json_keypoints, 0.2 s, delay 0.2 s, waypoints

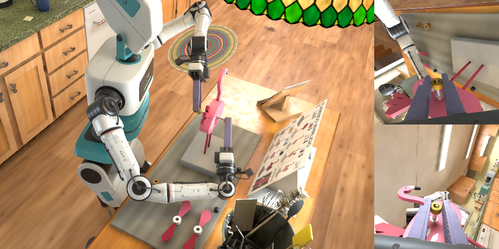R 501 -134 230, -14 87 47, 11 48 -87, 22. L 373 -96 235, 17 -72 -67, 16 69 -71, 22. Base. Camera 480 -1229 1148, -9 75 -66, 98 20 9
{"right": {"points": [518.1, -238.3, 174.2, 498.9, -143.7, 248.6, 503.7, -123.4, 212.1]}, "left": {"points": [352.2, -9.1, 315.1, 376.4, -81.5, 220.2, 369.6, -110.4, 249.8]}, "base": [0.0, 0.0, 0.000]}

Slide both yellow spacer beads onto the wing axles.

{"right": {"points": [508.7, -236.1, 174.1, 489.4, -136.5, 239.0, 491.9, -126.7, 221.7]}, "left": {"points": [362.7, -11.0, 315.1, 385.2, -91.0, 227.9, 381.9, -104.8, 242.0]}, "base": [0.8, -0.2, 0.000]}
